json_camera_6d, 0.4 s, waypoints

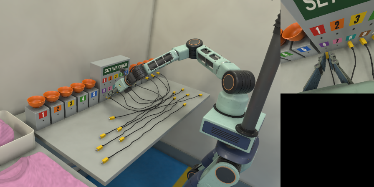R -184 6 1422, -65 41 64, 57 -28 77, 13. Camera 1518, 11 -90 -42
{"arm": {"position": [-0.184, 0.006, 1.422], "rotation": [-0.499, -0.865, 0.052, 0.573, -0.284, 0.769], "gripper": 0.013}}

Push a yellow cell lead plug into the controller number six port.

{"arm": {"position": [-0.186, 0.005, 1.424], "rotation": [-0.492, -0.869, 0.046, 0.571, -0.282, 0.771], "gripper": 0.000}}
